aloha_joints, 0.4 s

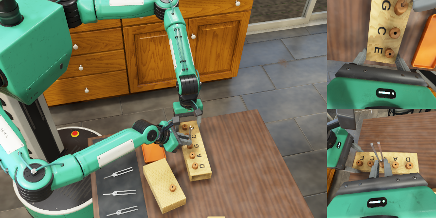R joints 79 22 -93 88 -123 35 -150, 711 69 96, 50 59 -63, 77 -64 0, 15. L joints 92 35 -111 88 93 -60 0, 666 175 33, 11 -14 -98, -78 -62 0, 80. Torso joints 600. Camera 992 -628 1132, -31 58 -75, 88 47 -1
[1.613, 0.610, -1.944, 1.529, 1.619, -1.044, 0.002, 0.72, 1.370, 0.389, -1.622, 1.534, -2.154, 0.609, -2.626, 0.13, 0.600]

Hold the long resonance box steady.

[1.614, 0.613, -1.944, 1.533, 1.620, -1.045, 0.003, 0.63, 1.382, 0.388, -1.624, 1.536, -2.134, 0.626, -2.631, 0.00, 0.600]
